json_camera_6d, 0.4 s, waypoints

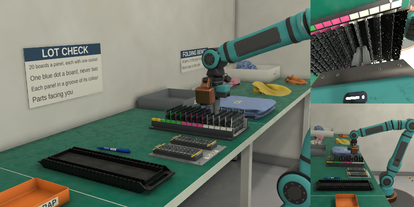R 242 42 1425, 3 98 20, 84 9 -54, 5. Camera 407, -3 -98 -20
{"arm": {"position": [0.242, 0.042, 1.425], "rotation": [0.542, -0.184, 0.820, 0.840, 0.087, -0.536], "gripper": 0.005}}

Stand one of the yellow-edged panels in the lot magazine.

{"arm": {"position": [0.242, 0.041, 1.425], "rotation": [0.542, -0.184, 0.820, 0.840, 0.087, -0.535], "gripper": 0.019}}
